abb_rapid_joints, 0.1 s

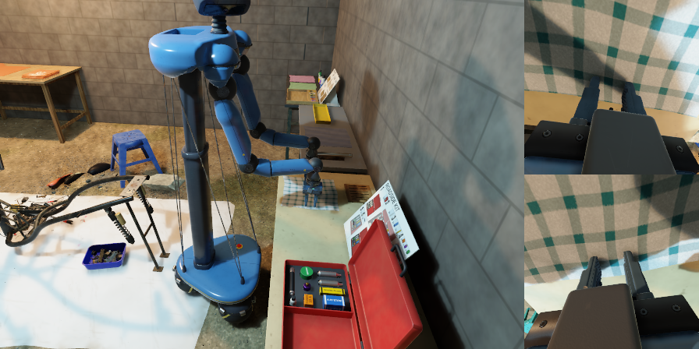R joints -12 11 81 0 -92 -77, 501 -127 15, 0 0 -100, 100 -2 0, 34. L joints -13 12 80 0 -92 -78, 506 120 16, 0 0 -100, -100 2 0, 34. Torso joints 801. Base. Camera 349 -1481 980, -6 86 -51, 100 9 2
T_ROB_R: MoveAbsJ [-12.1,10.8,81.4,0.0,-91.8,-76.7], vmax, fine, tool0;
T_ROB_R: g_MoveTo 34.0;
T_ROB_L: MoveAbsJ [-13.0,11.8,80.2,-0.3,-91.6,-78.3], vmax, fine, tool0;
T_ROB_L: g_MoveTo 33.7;
Set_torso [801.0];
Set_base [0.0,0.0,0.0];

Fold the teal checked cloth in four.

T_ROB_R: MoveAbsJ [-12.0,10.9,80.8,0.0,-91.4,-76.7], vmax, fine, tool0;
T_ROB_L: MoveAbsJ [-13.1,12.0,79.4,-0.3,-90.9,-78.3], vmax, fine, tool0;
Set_base [0.0,0.1,0.0];
